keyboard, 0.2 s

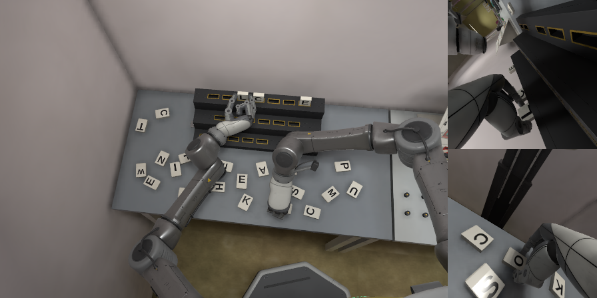R 115 1221 253, 0 100 0, -22 0 -98, 18, tips 15 27 134, 16 75 136, 7 47 80, -11 43 71. L -2 1085 581, 11 2 99, -99 3 11, 18, tips 15 -27 134, 16 -75 136, 7 -48 68, -11 -47 60. Base. Camera 2088, -5 94 35, 100 6 0

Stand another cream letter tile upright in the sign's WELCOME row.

R> f1 x3 thumb 0 -2 0 index 0 -1 0 L> s4 x1 thumb 0 1 -1 index 0 -1 0
